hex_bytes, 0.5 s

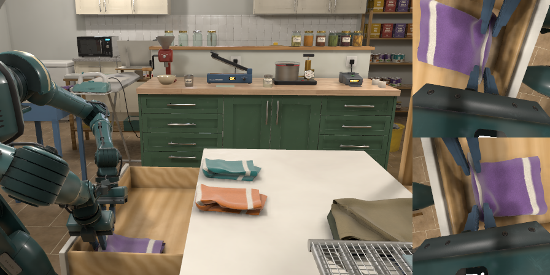R -295 574 914, 4 91 41, 100 -4 -1, 12. L -294 573 1004, 2 95 -31, -100 3 2, 12. Base. Camera 1312, 0 28 96, 100 0 0

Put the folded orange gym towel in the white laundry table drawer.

8038037FE80C801806C738028027FB800800800C79800800800
